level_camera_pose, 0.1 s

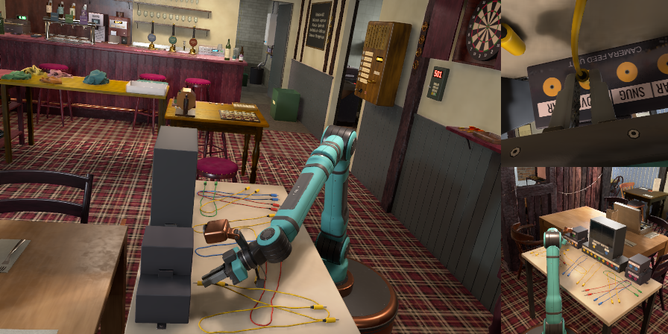R -43 722 1070, -81 57 -9, 12 0 -99, 12. Camera 767, 4 32 95, 99 -12 0
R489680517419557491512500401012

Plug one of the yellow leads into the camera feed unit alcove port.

R489680517419557491512500401000
